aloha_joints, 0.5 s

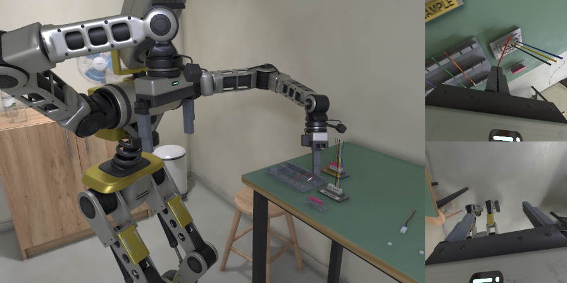R joints 149 49 -125 100 -53 98 -138, 387 -259 314, 0 0 -100, 0 -100 0, 110. L joints 94 53 -102 88 -79 64 -118, 525 250 67, 16 -28 -95, 49 -81 32, 1. Torso joints 327. Base. Camera 820 -722 534, -54 76 -35, 82 57 -3
[1.635, 0.931, -1.779, 1.528, -1.371, 1.123, -2.058, 0.01, 2.602, 0.862, -2.177, 1.752, -0.928, 1.709, -2.407, 1.00, 0.327, 0.000, 0.000, 0.000]

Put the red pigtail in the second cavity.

[1.681, 1.006, -1.839, 1.701, -1.610, 0.937, -2.155, 0.00, 2.604, 0.860, -2.176, 1.748, -0.927, 1.712, -2.408, 1.00, 0.325, 0.000, 0.000, 0.000]
